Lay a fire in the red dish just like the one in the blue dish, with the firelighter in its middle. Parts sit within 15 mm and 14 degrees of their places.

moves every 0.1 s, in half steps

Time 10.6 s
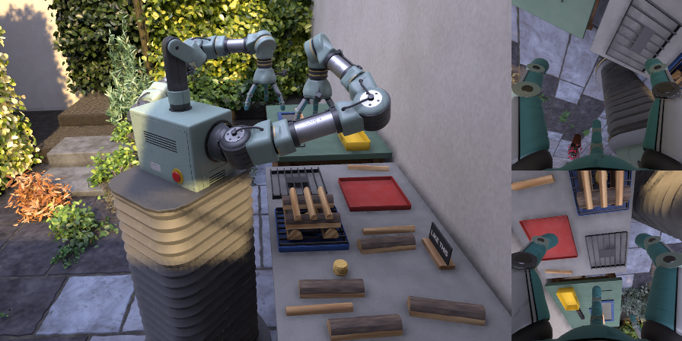C527 R548611550500600500418500557120t500432646i559534647m441534647e574580491 L506617627500600500583500445142t500582647i571459647m429459647e438565637

R482550551500476500500t500506500i490495500m510495500 L431498597500472500500
R484574555500476498500t500505500i496497500m504497500 L438498587500474500500
R484588555500474498500t500506500i496498500m504498500 L449498570500480500500
R484594555502476500500t500499500i495497500m505497500 L463498549500486500500
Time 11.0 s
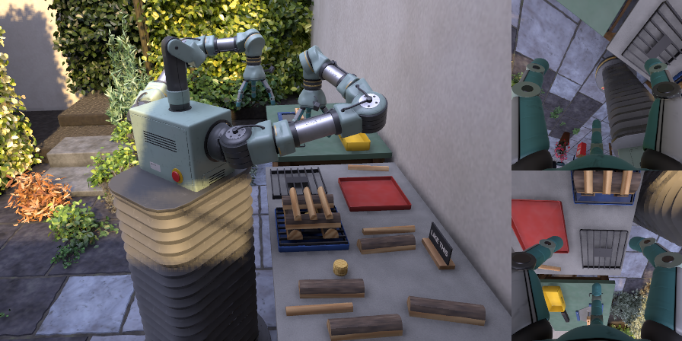C527 R545623560500600499410501545105t500439646i552530647m448530647e576586500 L497617641500600499590500457142t500582647i571459647m429459647e427566642

R484596553502474500500t500509501i481489499m519489499 L476498530502492500500
R484596555502476500500t500503500i499500500m501500500
R484596555500476500500t500508500i495497500m505497500
R482596555500476500500t500499499i509505500m491505500 L496496498500500500500
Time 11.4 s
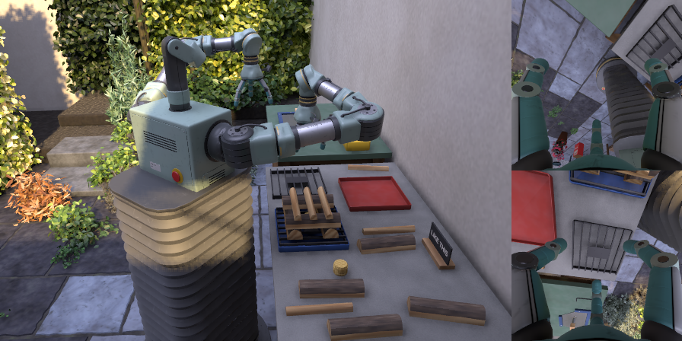C527 R543640569500600500405500531090t500444647i544526647m456526647e577595508 L495617644500600500591500459142t500582647i571459647m429459647e424566643

R482596555500476500500
R484596555502476500500
R484596555502474500500t500499500 L498498498
R484596553502476500500
